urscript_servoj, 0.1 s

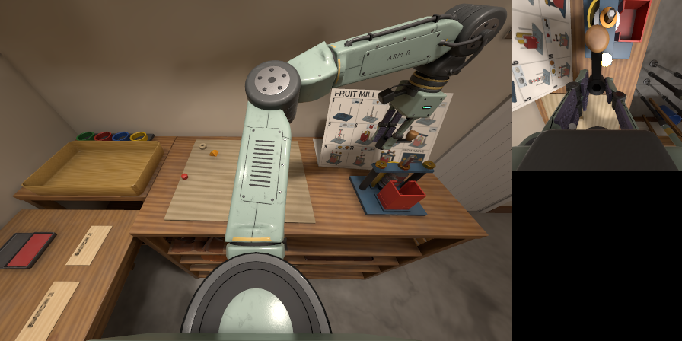R joints -1 115 82 79 -114 -102 7, 627 -373 1027, -1 0 -100, -100 -1 1, 26. Torso joints 609. Base. Head 0 49. Camera 234 0 1337, 66 0 -75, 0 -100 0
servoj([-0.0091, 2.0088, 1.4327, 1.3718, -1.9909, -1.7832, 0.1216])
rq_move(199)
set_torso([0.609])
set_base([0.000, 0.000, 0.0000])
set_head([0.0017, 0.8476])

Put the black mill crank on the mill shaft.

servoj([0.1586, 2.0258, 1.4761, 1.2106, -1.9750, -1.8038, 0.1119])
rq_move(216)
set_torso([0.611])
